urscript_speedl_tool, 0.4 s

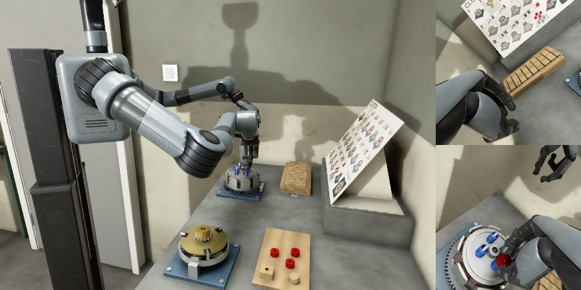R 106 404 1034, 0 100 -1, 24 1 97, 14, tips 15 32 123, 25 63 125, 6 61 123, -13 40 62. L 139 320 1285, 0 100 1, -95 0 30, 13, tips 17 -32 124, 25 -62 124, 6 -61 124, -13 -40 66. Base. Camera 524, 0 30 95, 100 1 0

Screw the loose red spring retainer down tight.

speedl(in_tool([0.003, 0.002, 0.000, 0.00, 0.01, 2.19]), a=5) # right
rq_move(255) # right
set_thumb([0.001, -0.005, 0.001]) # right
set_index([0.000, 0.002, 0.001]) # right
set_middle([0.000, 0.000, 0.000]) # right
set_ring([0.000, 0.000, -0.005]) # right
speedl(in_tool([0.000, 0.000, 0.000, 0.00, 0.00, 0.00]), a=5) # left
rq_move(221) # left
set_thumb([0.000, 0.000, 0.000]) # left
set_index([0.000, 0.000, 0.000]) # left
set_middle([0.000, 0.000, 0.000]) # left
set_ring([0.000, 0.000, 0.000]) # left
set_base([0.000, 0.000, 0.000])
